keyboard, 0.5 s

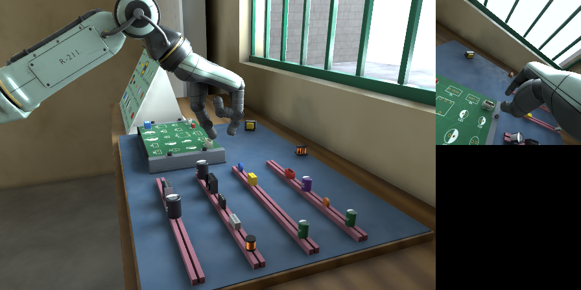R 5 200 627, 9 99 5, 97 -10 21, 8, tips 19 36 149, 21 75 150, 8 52 81, -13 50 73. Base. Camera 291, -1 35 94, 100 2 0

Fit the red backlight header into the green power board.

> d83 f1 s63 k1 j1 z2 index -1 1 0 middle -1 0 3 ring 0 -1 4
